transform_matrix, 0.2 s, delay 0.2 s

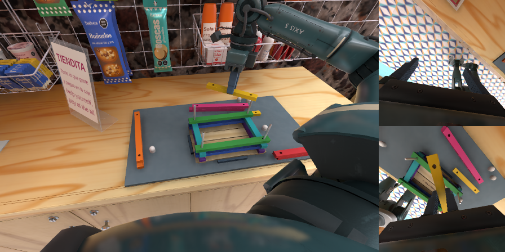R 396 -408 187, -4 9 -99, 49 -87 -10, 19. L 420 419 337, 0 0 -100, 0 -100 0, 110. Base. Head -34 46. Camera 96 -45 475, 58 -39 -71, -56 -83 0
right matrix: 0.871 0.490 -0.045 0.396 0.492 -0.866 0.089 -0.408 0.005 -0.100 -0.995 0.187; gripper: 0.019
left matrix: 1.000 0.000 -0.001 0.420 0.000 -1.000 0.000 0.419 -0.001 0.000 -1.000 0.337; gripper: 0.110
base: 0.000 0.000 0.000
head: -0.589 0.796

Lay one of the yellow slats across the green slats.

right matrix: 0.995 -0.097 0.019 0.386 -0.098 -0.992 0.077 -0.318 0.011 -0.078 -0.997 0.176; gripper: 0.000
left matrix: 1.000 0.000 0.000 0.420 0.000 -1.000 0.000 0.419 0.000 0.000 -1.000 0.337
